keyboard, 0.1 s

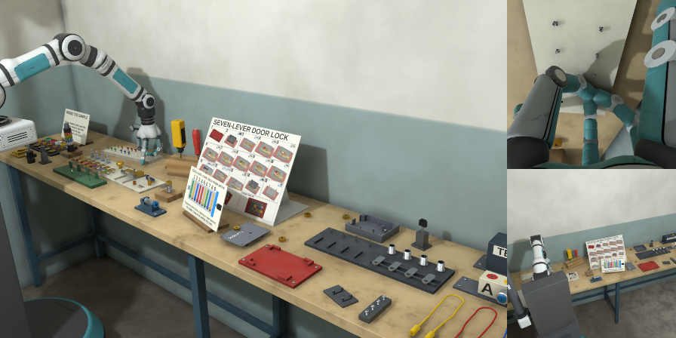R -492 736 2201, 0 100 0, 99 0 11, 0, tips 0 -6 131, 100 -33 140, 5 6 132, -6 5 132, -100 -32 140. Base. Camera 750, -2 35 94, 100 5 0

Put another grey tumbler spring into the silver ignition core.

> index 3 -1 -2
